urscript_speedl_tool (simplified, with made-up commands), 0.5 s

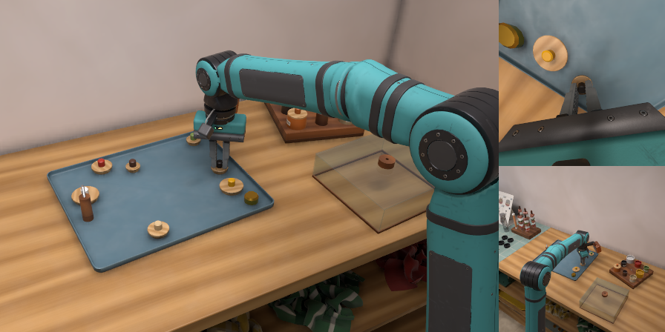R -37 717 996, 0 100 -1, -100 0 9, 15. Base. Camera 748, 3 59 81, 100 -4 0

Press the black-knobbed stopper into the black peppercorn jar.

speedl(in_tool([-0.076, -0.046, -0.159, -0.01, 0.00, 0.22]), a=5)
rq_move(255)
set_base([0.000, 0.000, 0.000])
